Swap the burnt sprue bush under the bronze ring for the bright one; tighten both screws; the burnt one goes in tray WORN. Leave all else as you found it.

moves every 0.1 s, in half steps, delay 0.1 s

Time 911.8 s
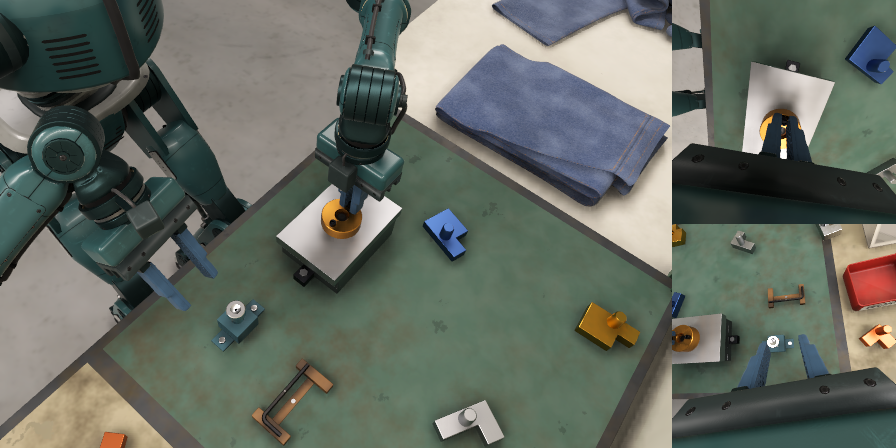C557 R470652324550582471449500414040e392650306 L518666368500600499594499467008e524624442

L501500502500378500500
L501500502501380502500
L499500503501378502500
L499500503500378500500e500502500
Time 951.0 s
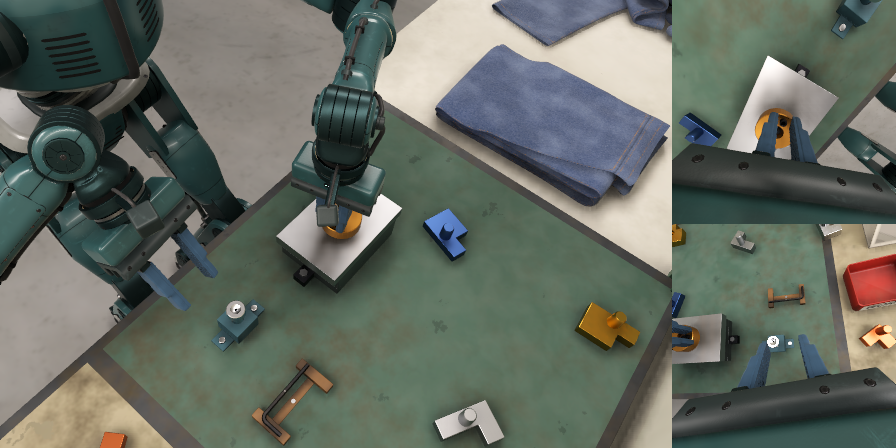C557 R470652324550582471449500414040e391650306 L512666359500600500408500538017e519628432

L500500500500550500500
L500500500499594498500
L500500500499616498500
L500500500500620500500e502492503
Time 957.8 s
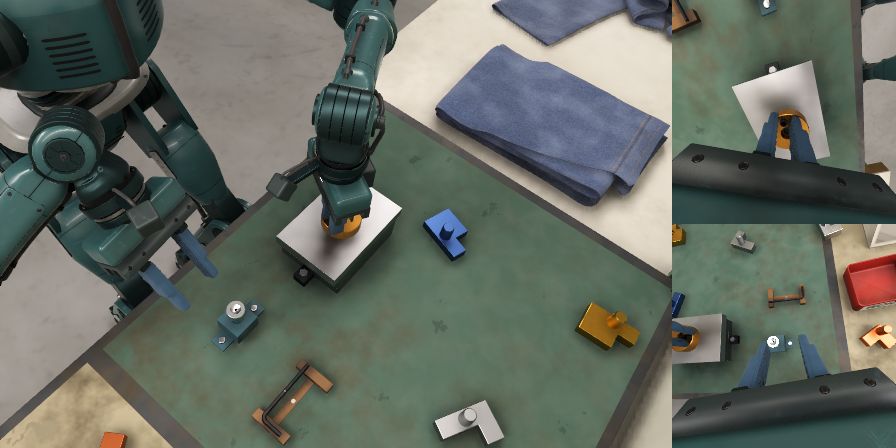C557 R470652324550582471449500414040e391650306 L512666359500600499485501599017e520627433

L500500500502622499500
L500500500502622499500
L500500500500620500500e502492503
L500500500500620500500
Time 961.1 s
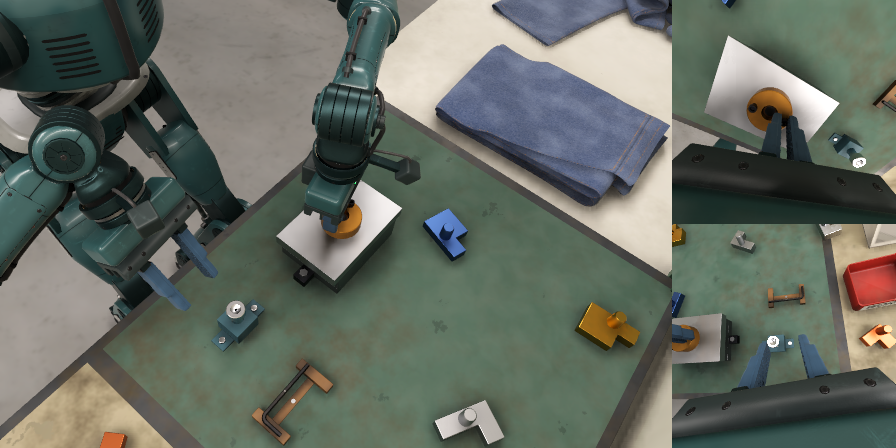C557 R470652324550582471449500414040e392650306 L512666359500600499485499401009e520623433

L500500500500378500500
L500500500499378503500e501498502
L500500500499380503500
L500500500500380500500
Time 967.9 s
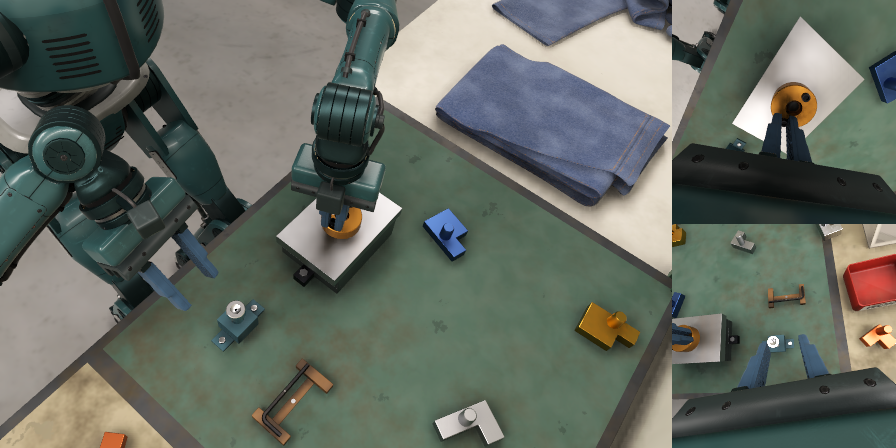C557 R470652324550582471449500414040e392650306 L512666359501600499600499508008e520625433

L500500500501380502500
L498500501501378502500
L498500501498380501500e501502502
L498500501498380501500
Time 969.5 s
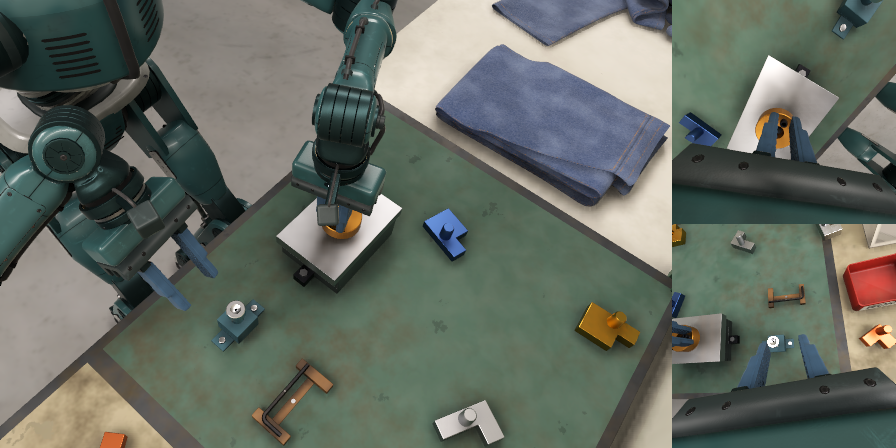C557 R470652324550582471449500414040e391650306 L512666359500600499410500544016e519628432

L500500500502596499500
L500500500501616497500
L500502500500620500500
L500500500500622500500
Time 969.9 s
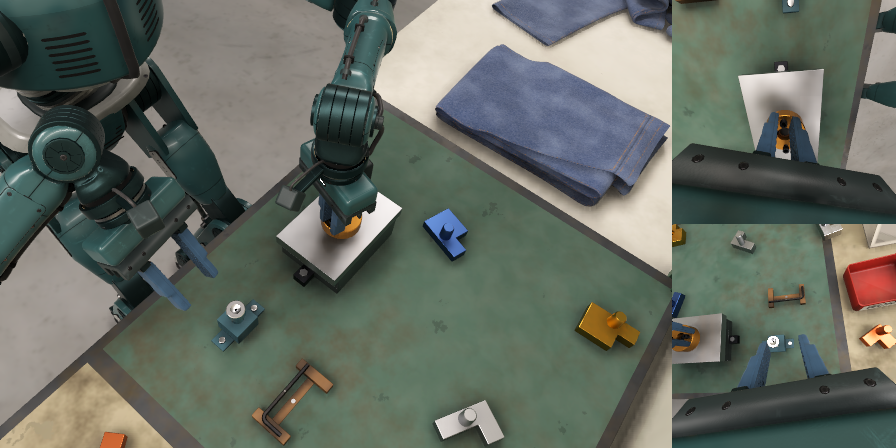C557 R470652324550582471449500414040e391649306 L512666359500600499463501593016e520627432

L500500500500622500500e502492503
L500500500500622500500
L501500502502622499500
L500500500501622497500e501490502
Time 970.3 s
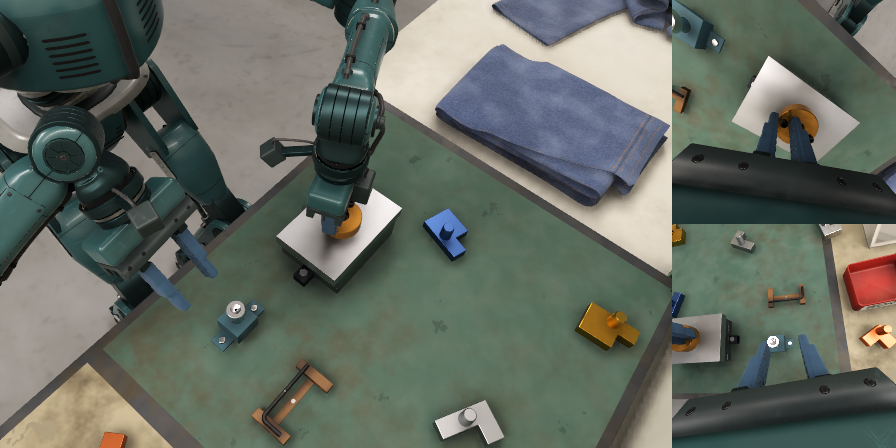C557 R470652324550582471449500414040e391650306 L512666359500600499559500580016e520626433

L500500500499620498500
L500500500500620500500
L500500500502622499500
L500500500502620499500
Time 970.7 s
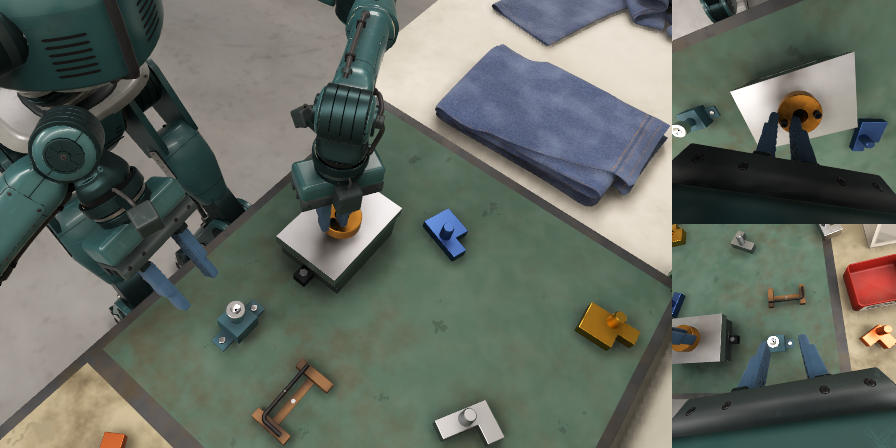C557 R470652324550582471449500414040e391650306 L512666359501600499600499503016e520625433

L500500500500620500500e502490503
L500500500500620500500
L500498500499622498500
L500500500500622500500
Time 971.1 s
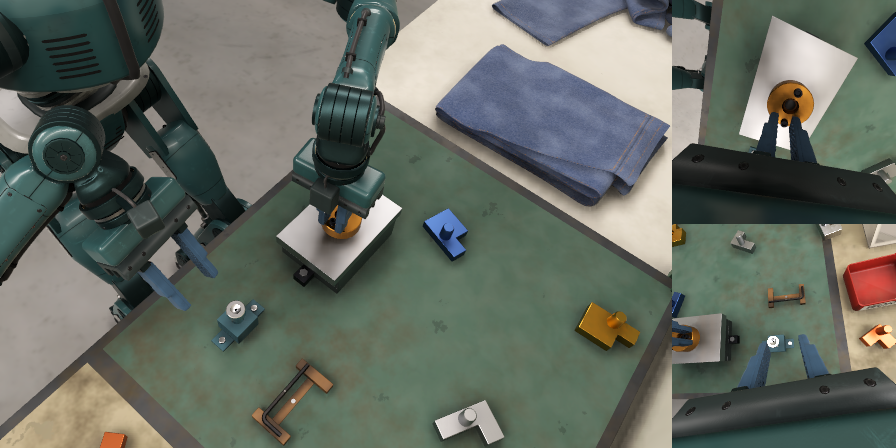C557 R470652324550582471449500414040e392650306 L512666359500600499574499432016e520624433

L500502500502622499500
L500502500501622497500e500496500
L500500500499622498500
L500498500500620500500
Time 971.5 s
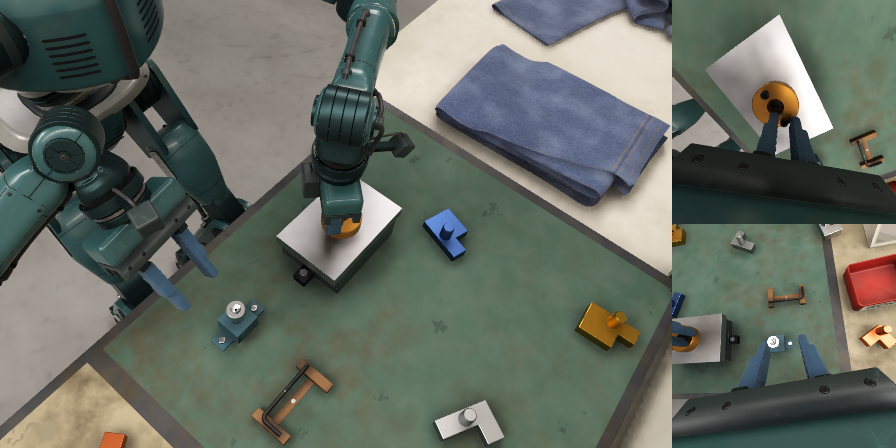C557 R470652324550582471449500414040e392650306 L512666359501600499492499400016e520623433

L500500500500620500500e501496502
L500500500500622500500
L500500500500622500500
L500500500499622498500
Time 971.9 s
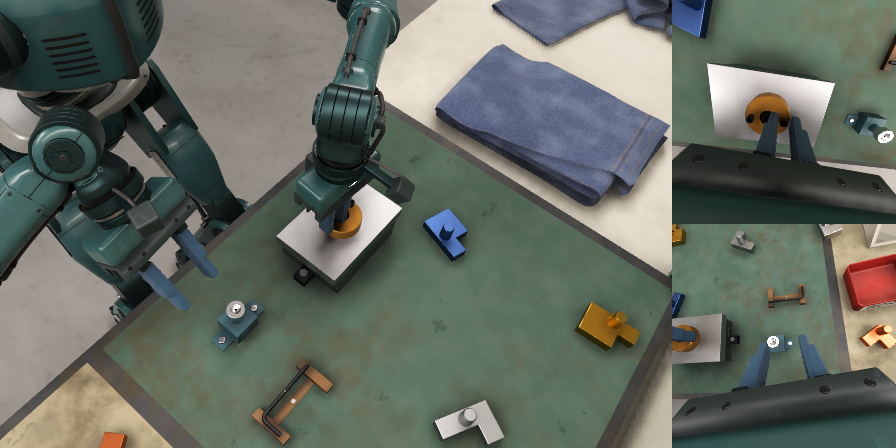C557 R470652325550582471449500414040e391650306 L512666359500600499412499453016e520623433

L500500500499612498483e503494501
L500500500500572500500
hold
L499500498500504500500
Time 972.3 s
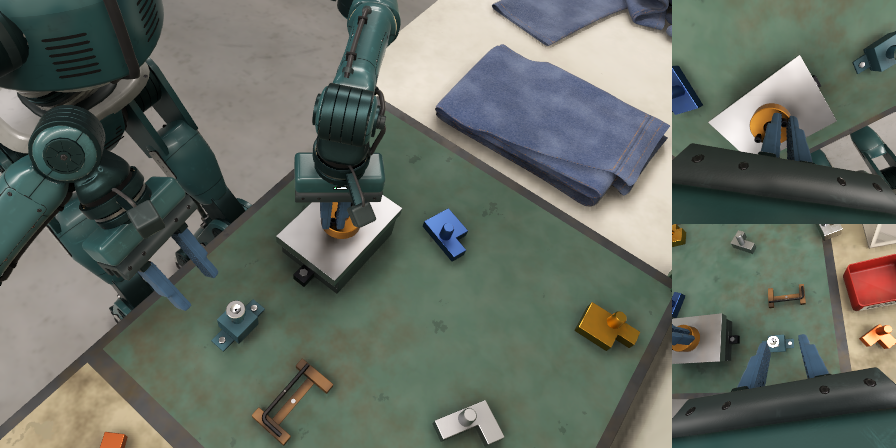C557 R470652325550582471449500414040e391650306 L512666359500600499400500494009e520622433

hold
hold
L500500500500450500500
L500500500500400500500
L499500498500380500500e500500500
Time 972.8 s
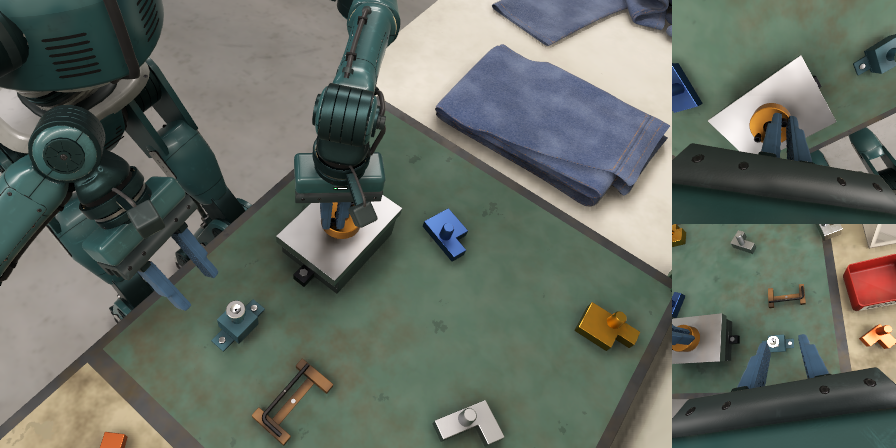C557 R470652324550582471449500414040e391650306 L512666359500600499408500460009e520623433

L499500498500378500500
L499500498498380501500
L500500500498380501500e502500503
L500500500499380503500
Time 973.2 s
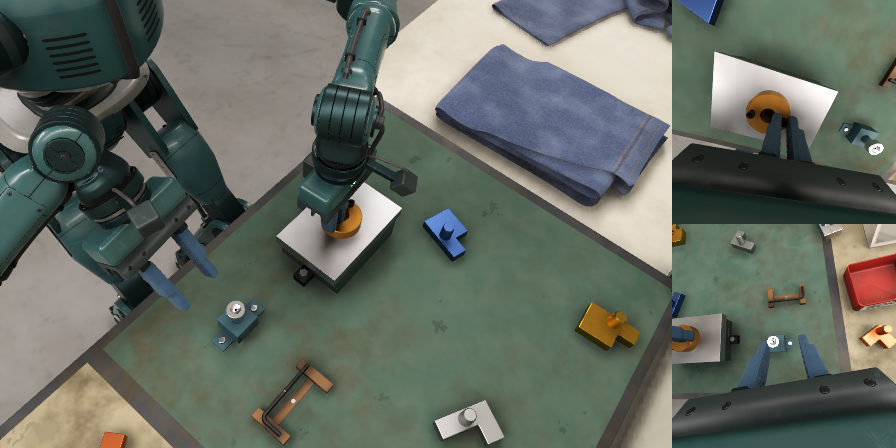C557 R470652324550582471449500414040e391650306 L512666359501600499474499404009e520623433

L500500500501378502500
L500500500500380500500
L500500500500378500500e500500500
L500500500498378501500
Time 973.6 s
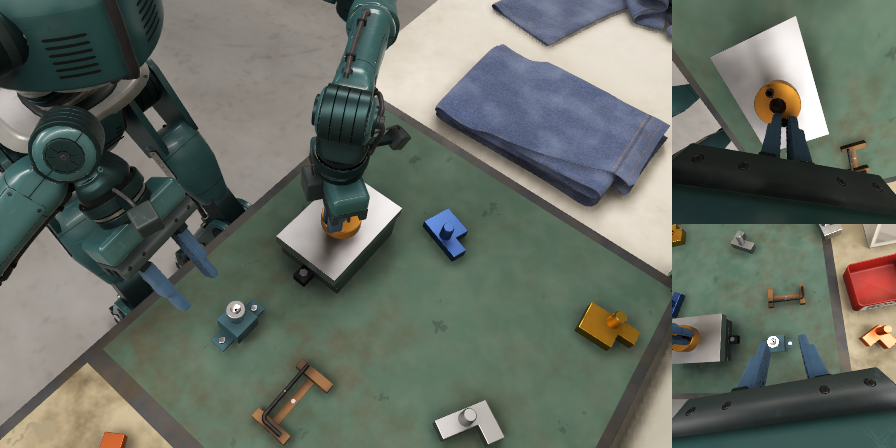C557 R470652324550582471449500414040e391650306 L512666359501600499550499413009e520624433

L500500500498378501500
L500500500499380503500
L498500501501378502500e499500498
L498500501501378502500
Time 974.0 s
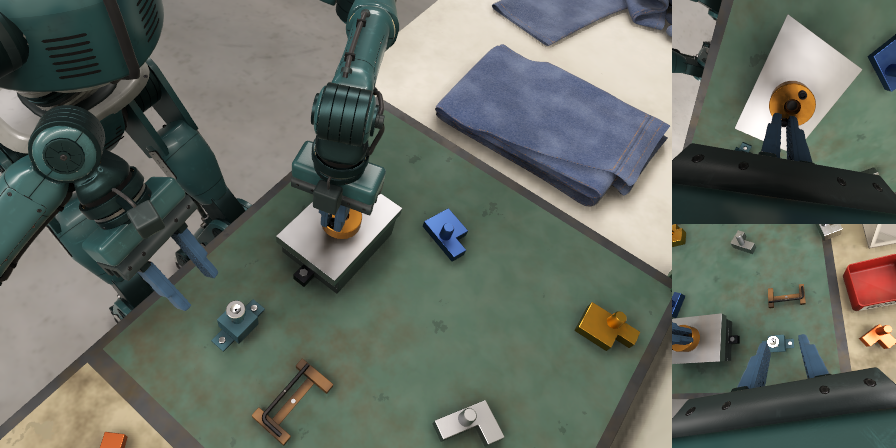C557 R470652324550582471449500414040e391650306 L512666359501600499600499496009e520624433

L498500501501378502500
L498500501499380503500
L500500500498380501500e501502502
L500500500500378500500
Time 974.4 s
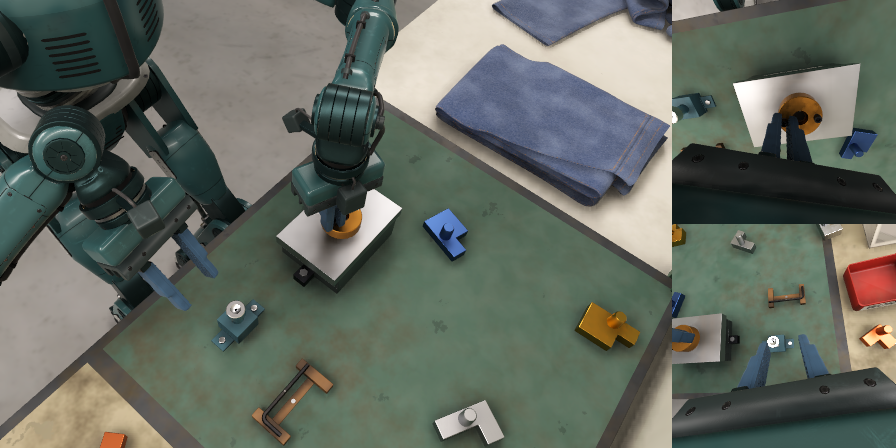C557 R470652324550582471449500414040e391650306 L512666359501600499565500576009e520625433

L500500500501380502500
L498500501499380503500
L498500501498380501500e501502502
L500500500500378500500
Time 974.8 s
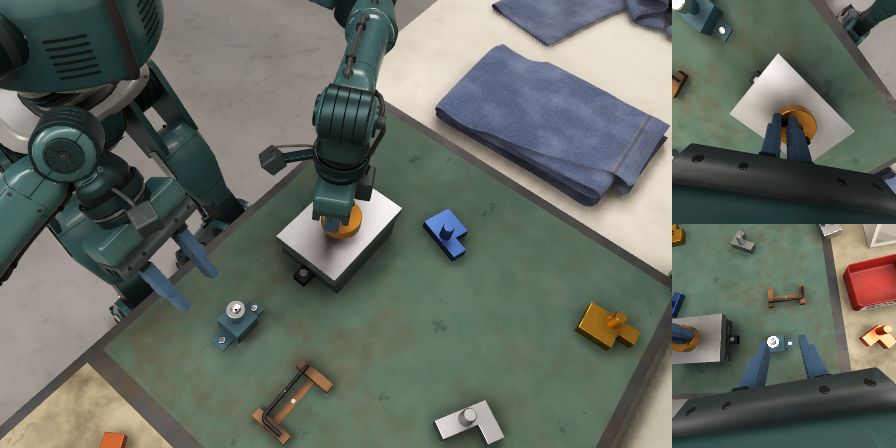C557 R470652324550582471449500414040e392650306 L512666359500600499493501600009e520626433

L500500500500378500500
L500500500500380500500
L499500498498388501510e500502500
L499500498498428501508
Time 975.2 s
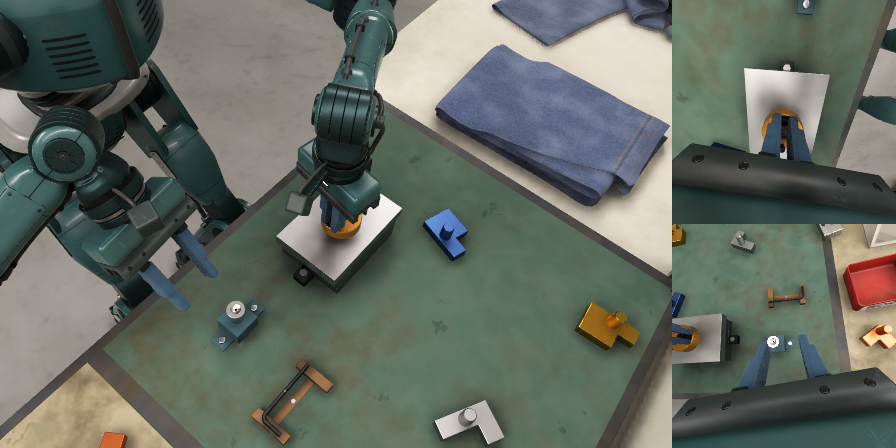C557 R470652324550582471449500414040e392650306 L512666359500600499418501557010e520628432

L500500500
L500500500500496500500
hold
L500500500
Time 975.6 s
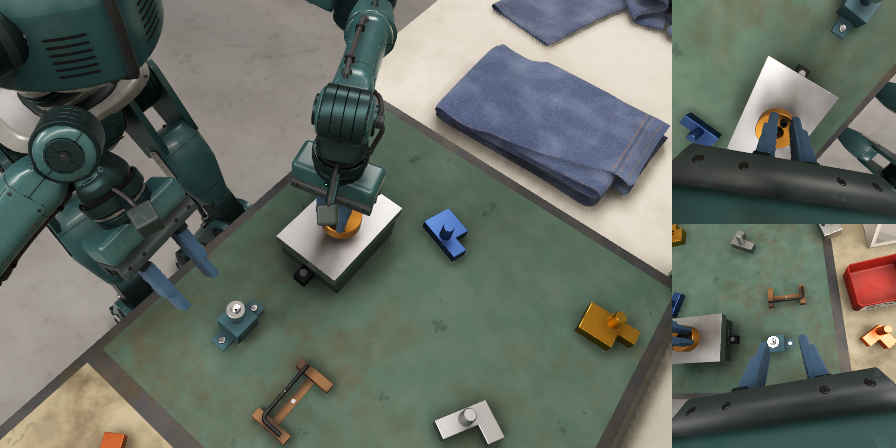C557 R470652324550582471449500414040e392650306 L512666359500600499408501538017e520627432

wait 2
L500488500
L501476502500502500500
L500468500499512498500
L501468502499528498500
L501480502495556496500
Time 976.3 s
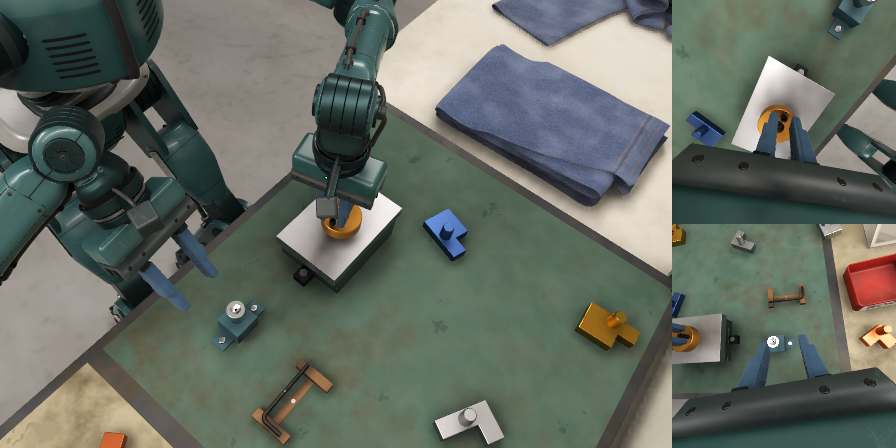C557 R470652324550582471449500414040e392650306 L512660359501600498412502547017e520624432

L503492501493580492500
L503500501494594490500
L504500503495600487500e510492522
L504502503496604484500
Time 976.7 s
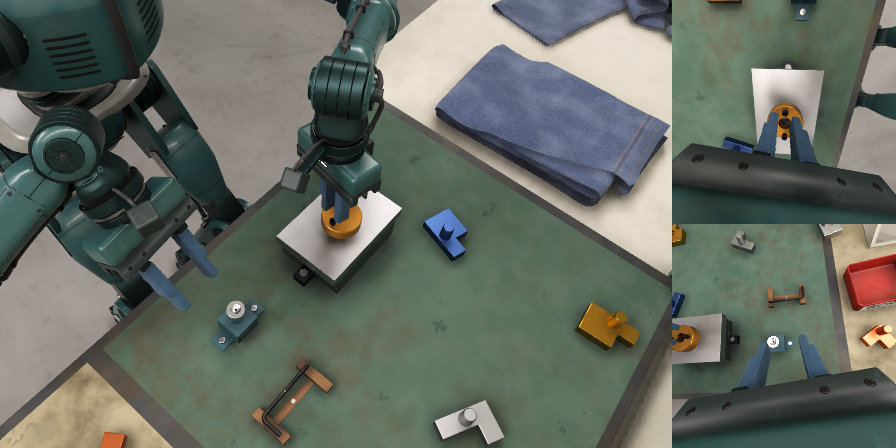C557 R470652324550582471449500414040e391650306 L512659360505600492460510591017e521624436

L504500503496602481500
L501500502498602480500
L502500503500602479500
L504500503501602477500
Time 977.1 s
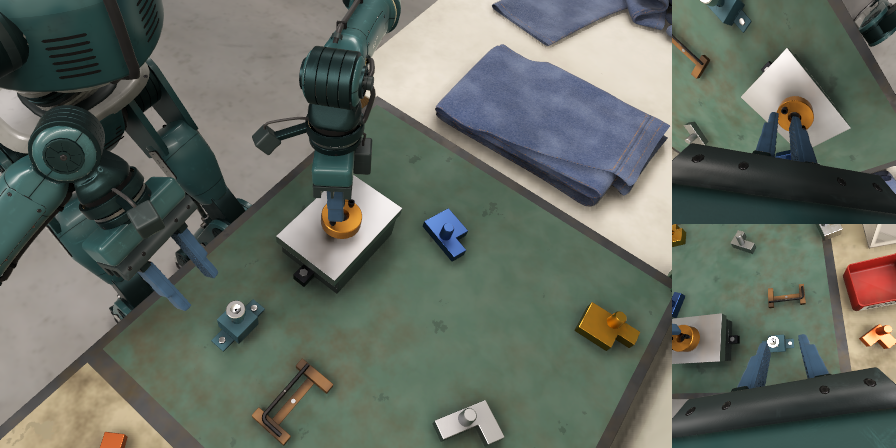C557 R470652324550582471449500414040e392650306 L513659360510598484536512593017e523624440

L504502503501602474500e508492523
L503500501503602473500
L503500501504600470500
L501500502507600468500
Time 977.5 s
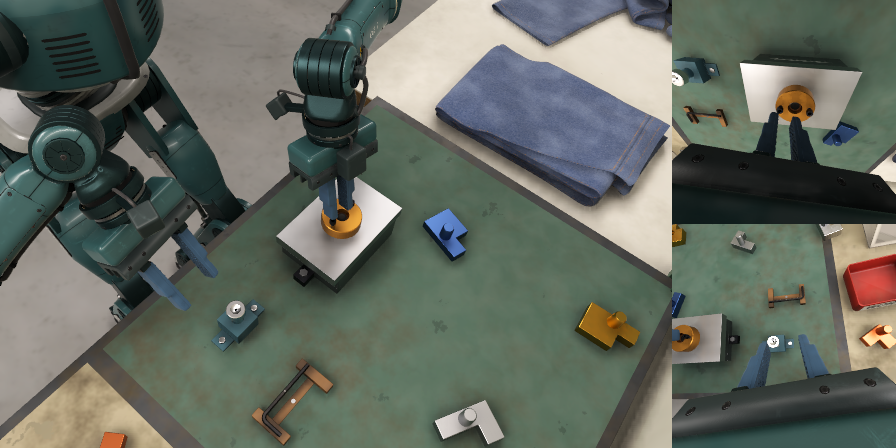C557 R470652325550582471449500414040e391650306 L513659360514596477586500551017e525622444

L502500503508600466500
L504498503507598464500e506484522
L504500503509598463540
L504500503511596462540
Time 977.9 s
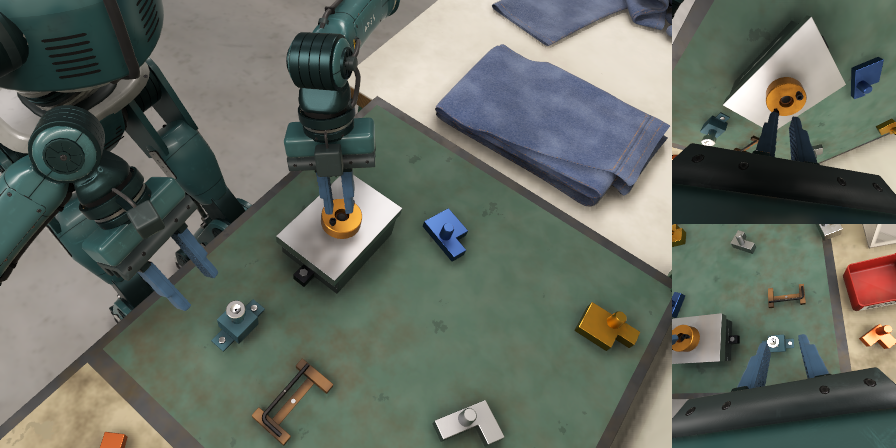C557 R470652324550582471449500414040e391650306 L514659361520593468591471472018e526620449

L501500502512596459540
L503498501512594456540
L502500503514594455540
L504500503515592453534e503480521
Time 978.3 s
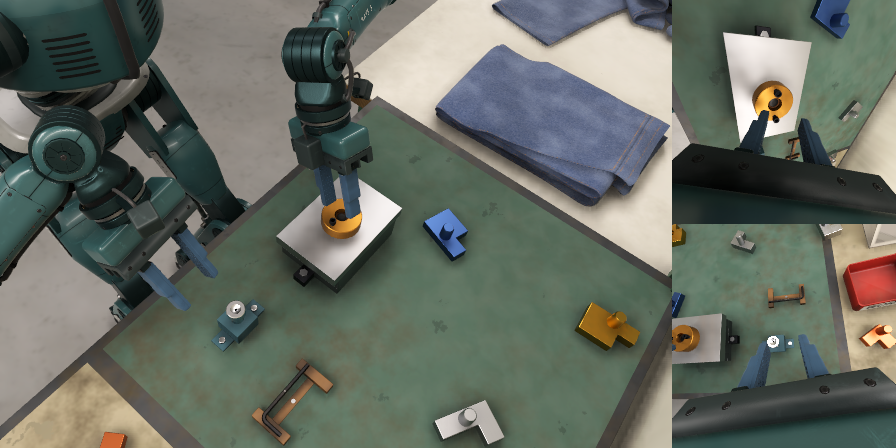C557 R470652324550582471449500414040e391650306 L515659361524589461539455420054e527619453

L504500503516592450500
L504498503517590449500
L502498503519588448500
L501498502520588445500
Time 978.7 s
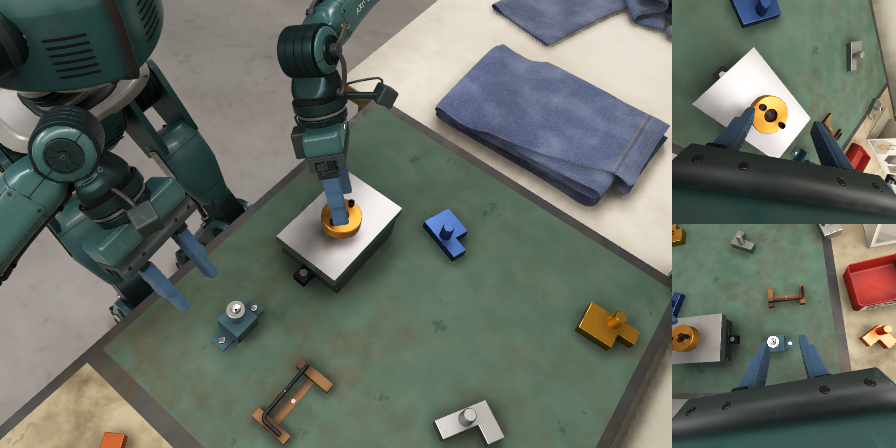C557 R470652324550582471449500414040e392650306 L515659362529584454464465414079e527615457

L502500503521584447500
L501500502518570454500
L503500501513552465500
L501500502507530480500
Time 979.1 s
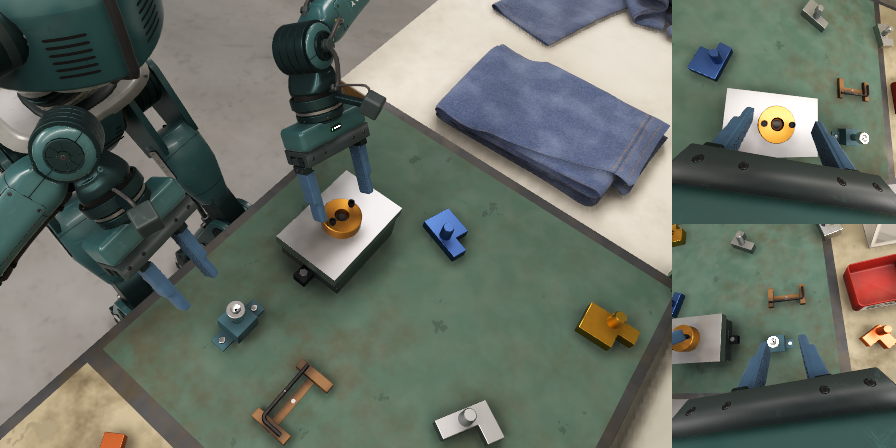C557 R470652324550582471449500414040e392650306 L516659362531580449420493440079e527612459

L501498502504512491500
L500500500
hold
hold
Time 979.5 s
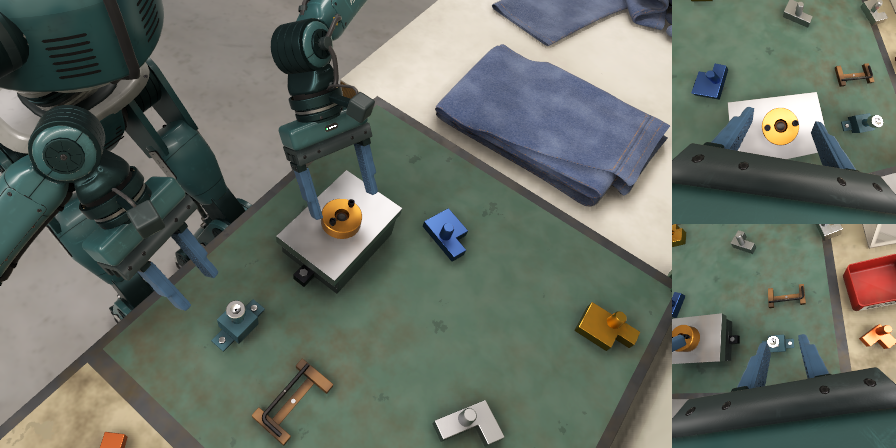C557 R470652324550582471449500414040e392650306 L516659362532580449415500448079e527612460

hold
hold
L500510500
L500520500498500501500
L500526500
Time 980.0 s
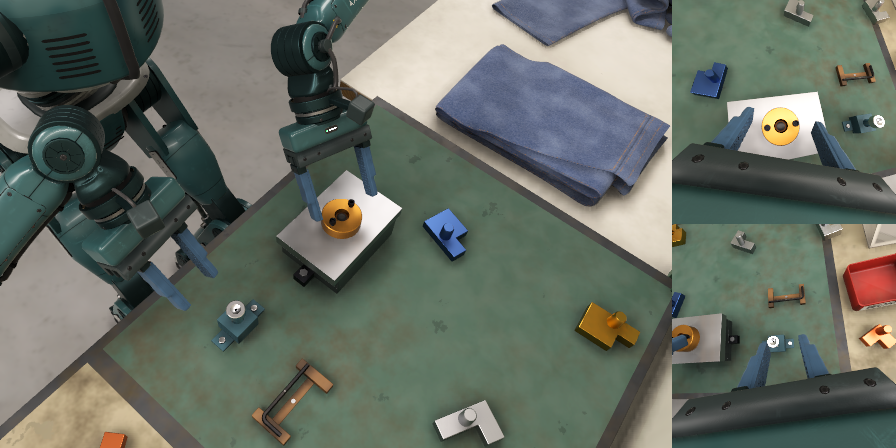C557 R470652324550582471449500414040e392650306 L516661362532579448415500447079e527613460

L502528499
L499530498
L499530498e502510499
L500524500e500506496
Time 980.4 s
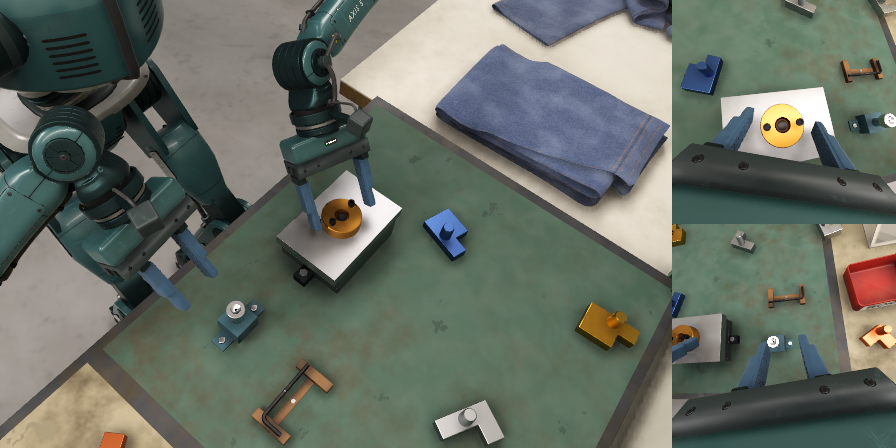C557 R470652324550582471449500414040e392650306 L516668362532579448415500448079e528616459

L500514500e501502502
L500506500
L500502500
hold
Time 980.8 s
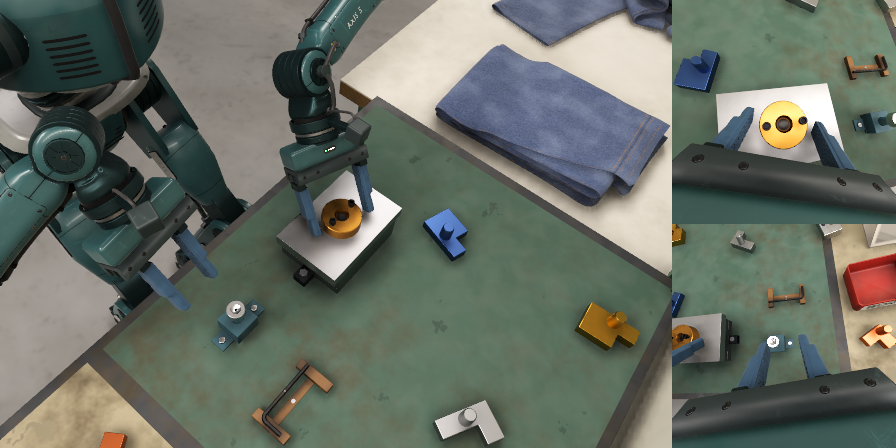C557 R470652324550582471449500414040e392650306 L516669362532579448415500447079e528616459

L500500500500500500460
L500500500500500500460
L500500500500500500460
L500500500500500500460
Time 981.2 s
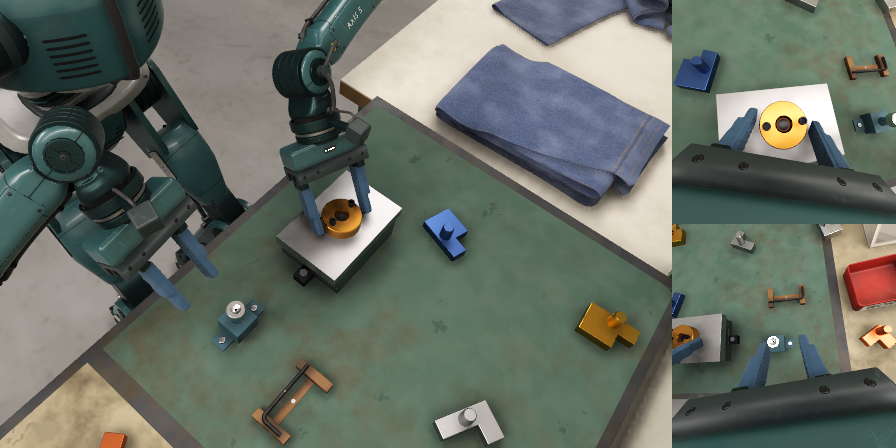C557 R470652324550582471449500414040e392650306 L516669362532579448415500447060e528616459

L500500500500500500460
L500500500500500500490
L500500500500500500490
L500500500500500500490
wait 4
L500496500
L500492500
L500486500
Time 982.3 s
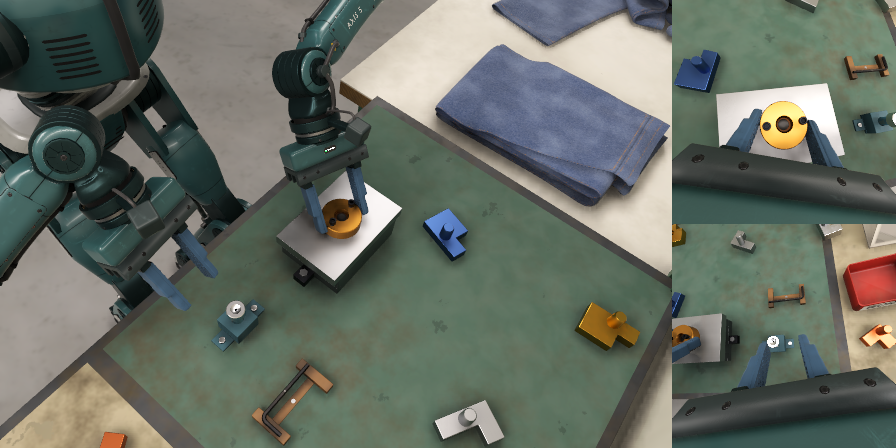C557 R470652324550582471449500414040e392650306 L516669362532580448415500447059e528616459

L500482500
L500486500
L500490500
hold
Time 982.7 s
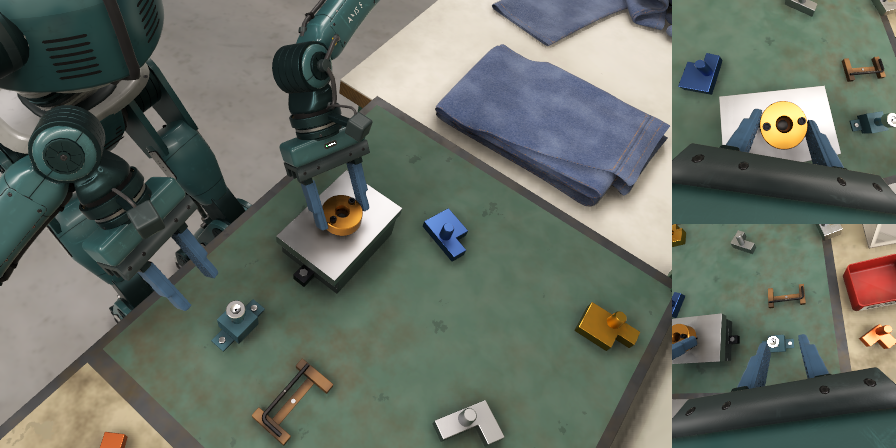C557 R470652324550582471449500414040e392650306 L516666362532579448415500447059e528615459

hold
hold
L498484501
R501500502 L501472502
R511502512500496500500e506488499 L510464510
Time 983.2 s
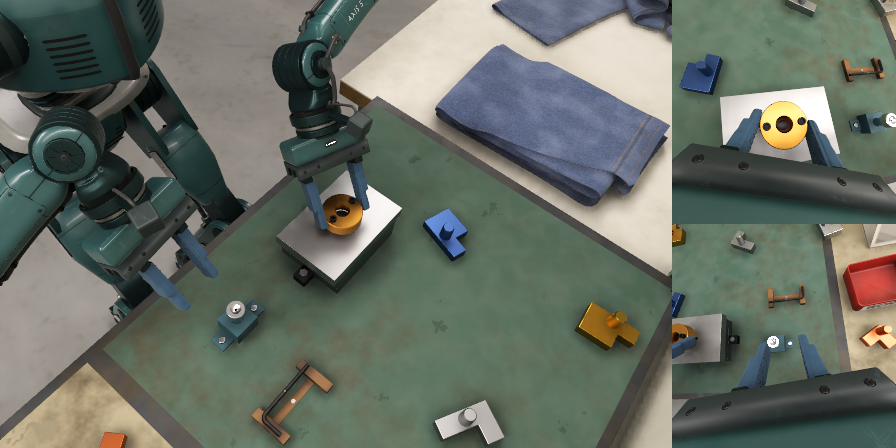C557 R470652324550582471449500414040e392650306 L516664362532579448415500447060e527614460

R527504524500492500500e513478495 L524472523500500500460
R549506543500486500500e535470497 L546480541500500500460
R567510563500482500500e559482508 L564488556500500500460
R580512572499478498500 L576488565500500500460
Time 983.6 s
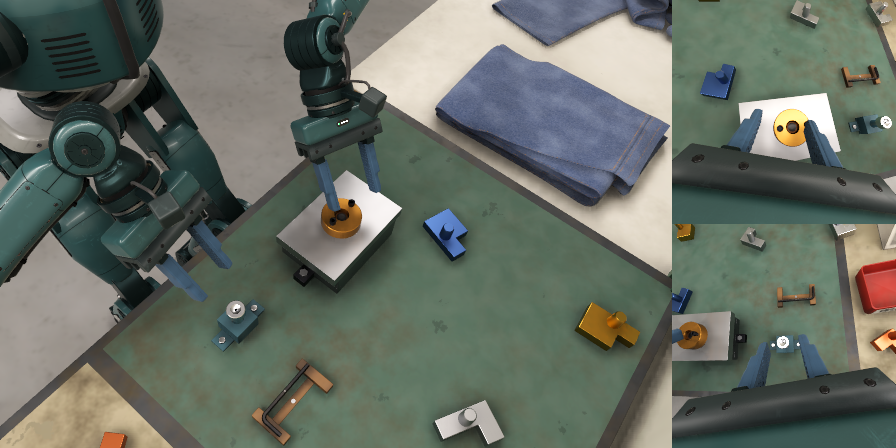C557 R477653331551582475456500410040e400645306 L523658369532579448415500447049e528612471

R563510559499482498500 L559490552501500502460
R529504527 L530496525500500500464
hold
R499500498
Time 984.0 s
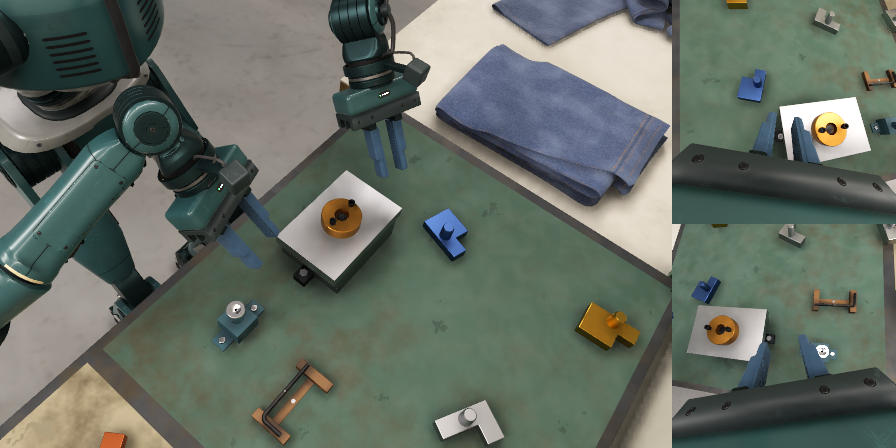C557 R488654341554581479464500407040e408645309 L533657377532579448415500448008e527613480

hold
R500500500 L500500500500500500540
L494500494500500500540
L486500487500500500540
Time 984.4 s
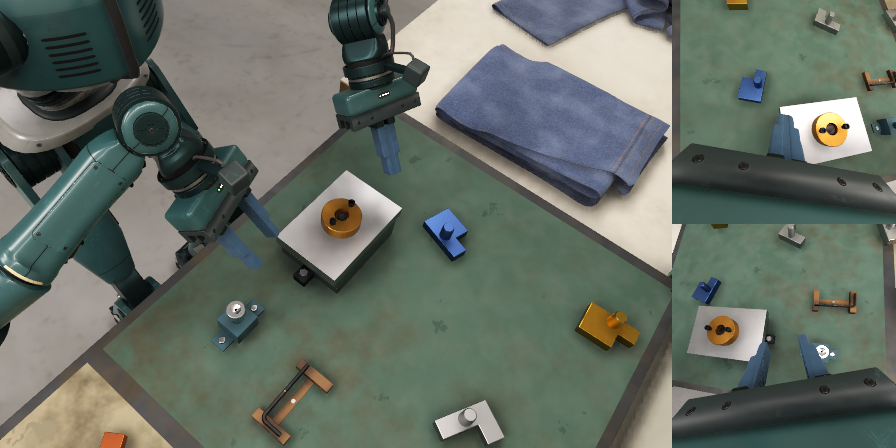C557 R488655341554581479464500407040e408645309 L533657377532579448415500448010e527613479

L473502476500500500540
L461504467500500500540
L450506459500500500540
L448506456500498500540
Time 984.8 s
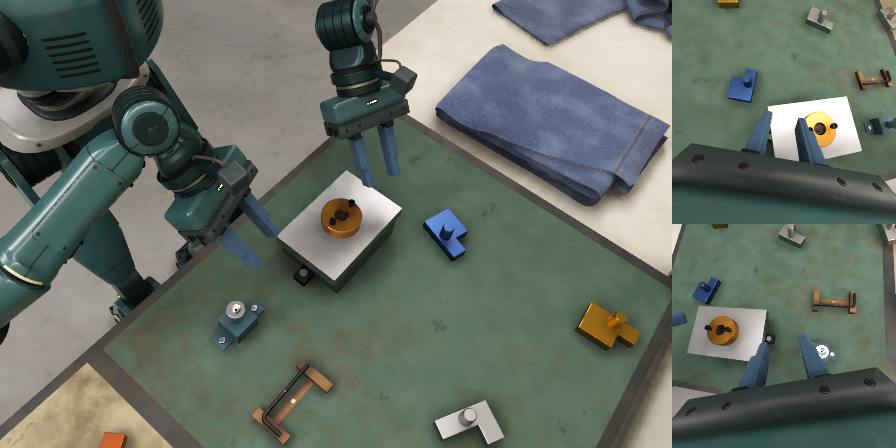C557 R488655341554581479464500407040e408645309 L525658370532579448415500448046e528612471

L452504460500498500534
L461504467
L474502478
L487500489
